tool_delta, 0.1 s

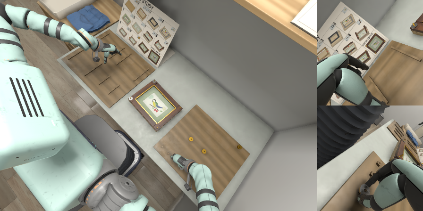R 162 850 6, 0 100 0, -72 0 69, 8, tips 13 24 104, 13 54 105, 5 36 56. L -197 711 546, 0 100 0, -80 0 -60, 60, tips 13 10 103, 13 -89 104, 5 -36 62. Base. Camera 871, 8 93 35, 100 -8 0

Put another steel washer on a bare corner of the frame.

R500500500500500500492t501508498i501491498m500500499 L500500500500500500501t501500500i500500500m500500500 B500500500
